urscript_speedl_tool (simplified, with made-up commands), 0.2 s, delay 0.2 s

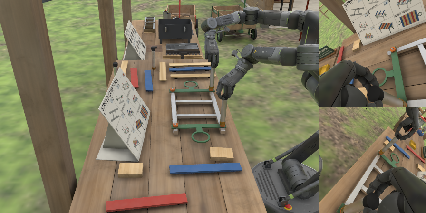R 296 718 1695, 0 100 2, 10 2 -100, 22, tips 15 29 124, 24 65 125, 6 66 125, -10 40 61, -21 40 56. L 299 718 1313, 0 100 0, 92 0 38, 21, tips 16 -29 124, 24 -66 125, 6 -65 124, -10 -40 61, -21 -40 55. Base. Camera 1717, -1 51 86, 100 1 0

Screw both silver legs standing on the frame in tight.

right: speedl(in_tool([0.002, 0.005, 0.000, 0.01, 0.00, 1.41]), a=5)
right: rq_move(238)
right: set_thumb([-0.004, -0.022, 0.010])
right: set_index([0.001, 0.008, 0.003])
right: set_middle([0.001, 0.009, 0.003])
right: set_ring([0.000, 0.002, -0.006])
right: set_little([-0.002, 0.005, -0.007])
left: speedl(in_tool([0.000, 0.000, 0.001, -0.04, 0.03, 1.42]), a=5)
left: rq_move(239)
left: set_thumb([0.005, -0.024, -0.015])
left: set_index([-0.002, 0.008, -0.005])
left: set_middle([0.001, 0.014, -0.006])
left: set_ring([0.000, -0.002, -0.008])
left: set_little([-0.001, -0.003, -0.006])
set_base([0.000, 0.000, 0.00])
